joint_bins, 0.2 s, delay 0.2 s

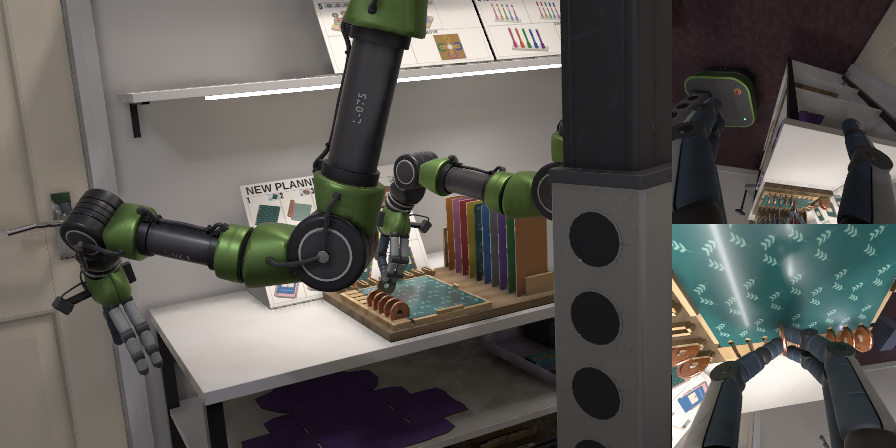R joints -4 4 95 2 -62 -158, 550 -145 861, -4 28 -96, -97 22 10, 0, tips 0 -8 144, 12 8 146, -12 8 146. L joints 38 9 94 34 -79 143, 493 440 893, -2 -21 -98, 100 -7 0, 126, tips 0 75 145, 12 -74 147, -12 -74 147. Torso joints 696. Base. Camera -581 830 1295, 78 -59 -21, -61 -79 -8

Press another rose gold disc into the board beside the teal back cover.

125 130 123 127 131 130 1 128 128 128 128 128 128 128 128 128 128 128 128 128 128 128 255 128 128 128 128 128 128 128 128 128 128 128 128 128
